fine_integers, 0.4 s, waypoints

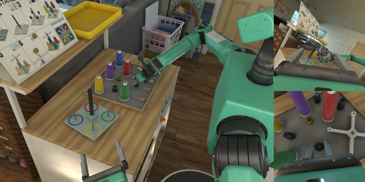R 573 -342 41, 52 -19 -83, -35 -94 0, 31. L 464 304 249, 62 -76 20, -77 -53 36, 110. Base. Camera 243 677 865, 23 -73 -64, -93 -35 7
57251,-34192,4088,28655,-5139,8693,3070,46415,30390,24937,15106,-3917,15398,11000,0,0,0

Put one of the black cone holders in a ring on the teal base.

53865,-26994,7980,29684,-1714,8991,0,46397,30390,24940,15104,-3920,15401,11000,10,6,5
